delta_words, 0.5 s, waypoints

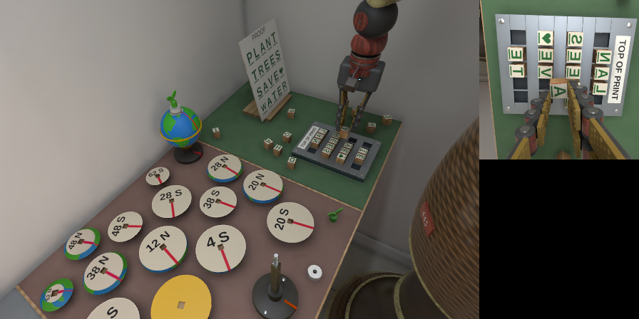R 255 514 608, -1 100 0, -87 -1 50, 21. Base. Camera 602, -6 72 69, 100 8 0

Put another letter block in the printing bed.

R right 24 down 9 near 3 cw 4 close 8 B500500500
